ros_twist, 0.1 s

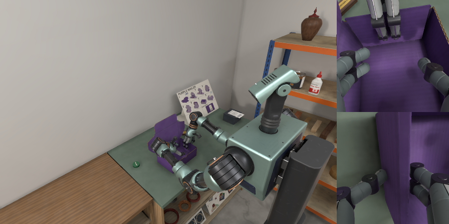R 588 -104 39, -1 34 -94, -4 94 34, 11, tips 0 -16 143, 12 12 146, -12 12 146. L 582 -15 71, 3 -76 -64, -99 8 -14, 68, tips 0 44 145, 12 -40 146, -12 -41 146. Base. Camera -195 715 1008, 66 -55 -51, -66 -75 -4

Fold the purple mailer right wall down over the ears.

right_twist: {linear: {x: -0.001, y: -0.017, z: 0.001}, angular: {x: 0.44, y: 0.03, z: -0.04}}
right_gripper: {position: 0.000}
right_thumb: {thumb_x: 0.000, thumb_y: 0.000, thumb_z: 0.000}
right_index: {index_x: 0.000, index_y: -0.010, index_z: -0.003}
right_middle: {middle_x: 0.000, middle_y: -0.015, middle_z: -0.003}
left_twist: {linear: {x: 0.002, y: -0.090, z: 0.140}, angular: {x: -0.77, y: -0.04, z: 0.01}}
left_gripper: {position: 0.065}
left_thumb: {thumb_x: 0.000, thumb_y: -0.013, thumb_z: 0.000}
left_index: {index_x: 0.000, index_y: 0.000, index_z: 0.000}
left_middle: {middle_x: 0.000, middle_y: 0.000, middle_z: 0.000}
cmd_vel: {linear: {x: 0.000, y: 0.000}, angular: {z: 0.00}}
